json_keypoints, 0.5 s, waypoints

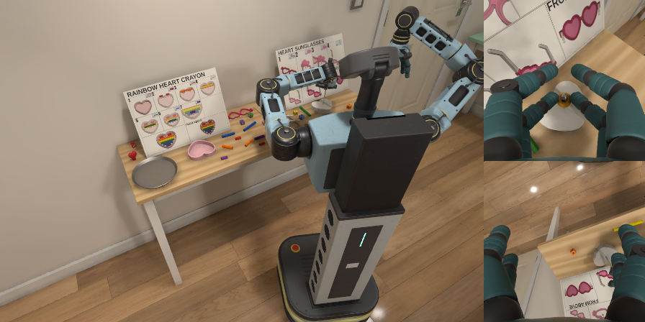R 395 -264 296, 0 0 -100, 0 100 0, 112, tips 19 -66 131, 19 66 131, -19 66 131, -19 -66 131. L 623 -94 146, 71 -29 -64, -38 -92 0, 13, tips 19 15 131, 19 -15 131, -19 -14 131, -19 15 131. Base. Camera -714 435 923, 73 -5 -68, -10 -99 -4
{"right": {"points": [394.8, -263.9, 415.9, 394.6, -329.6, 295.8, 394.6, -197.9, 295.9], "thumb": [18.6, -65.8, 131.2], "index": [18.6, 65.7, 131.2], "middle": [-18.6, 65.7, 131.2], "ring": [-18.6, -65.7, 131.2]}, "left": {"points": [538.3, -58.5, 222.6, 617.1, -108.7, 145.5, 629.7, -78.3, 145.6], "thumb": [18.6, 14.6, 131.2], "index": [18.6, -14.5, 131.1], "middle": [-18.6, -14.4, 130.8], "ring": [-18.6, 14.7, 131.1]}, "base": [0.0, 0.0, 0.000]}

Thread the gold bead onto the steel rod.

{"right": {"points": [394.7, -263.9, 415.8, 394.5, -329.7, 295.8, 394.6, -198.0, 295.8]}, "left": {"points": [537.3, -58.0, 140.2, 615.9, -108.5, 63.1, 628.7, -77.7, 63.1], "thumb": [18.6, 14.7, 131.2], "index": [18.6, -15.0, 131.2], "middle": [-18.6, -5.7, 127.2], "ring": [-18.6, 5.7, 127.5]}}
